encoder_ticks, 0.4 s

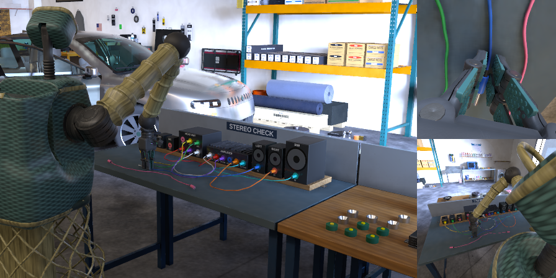R joints 127 9 33 115 -61 -37 -13, 627 -16 18, -1 0 -100, -99 11 1, 11. Torso joints 669. Camera -1292 -1556 711, 83 51 -22, 53 -85 1
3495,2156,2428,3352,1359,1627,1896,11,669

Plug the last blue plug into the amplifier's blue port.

3530,2182,2427,3358,1396,1603,1922,0,669
